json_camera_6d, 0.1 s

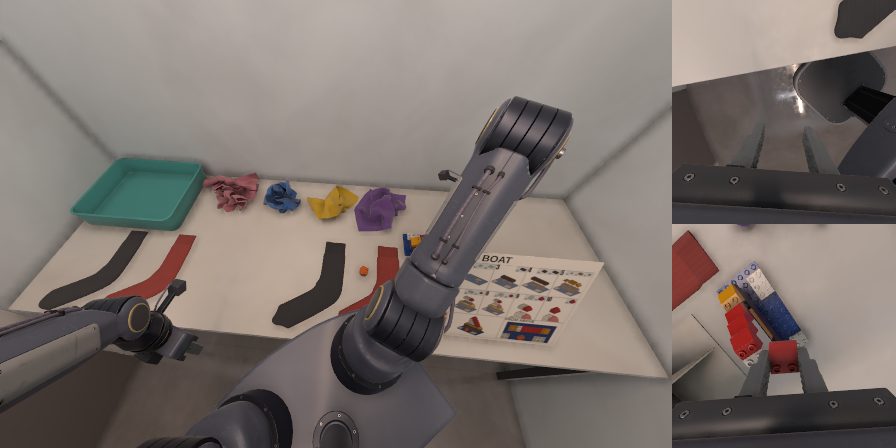R 394 -21 813, 0 58 82, 56 -68 48, 31. L -341 277 550, 0 58 82, 94 28 -20, 44. Base. Head -33 55. Camera 810, 0 -58 -82
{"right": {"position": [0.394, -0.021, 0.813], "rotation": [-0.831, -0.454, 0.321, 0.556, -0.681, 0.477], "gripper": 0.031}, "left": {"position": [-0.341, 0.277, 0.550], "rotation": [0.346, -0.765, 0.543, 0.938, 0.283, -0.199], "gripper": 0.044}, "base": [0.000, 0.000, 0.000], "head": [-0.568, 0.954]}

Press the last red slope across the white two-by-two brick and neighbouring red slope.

{"right": {"position": [0.382, -0.006, 0.792], "rotation": [-0.960, -0.227, 0.165, 0.280, -0.783, 0.556], "gripper": 0.000}, "left": {"position": [-0.341, 0.277, 0.550], "rotation": [0.346, -0.765, 0.543, 0.938, 0.283, -0.199], "gripper": 0.044}, "base": [0.000, 0.000, 0.000], "head": [-0.567, 0.954]}
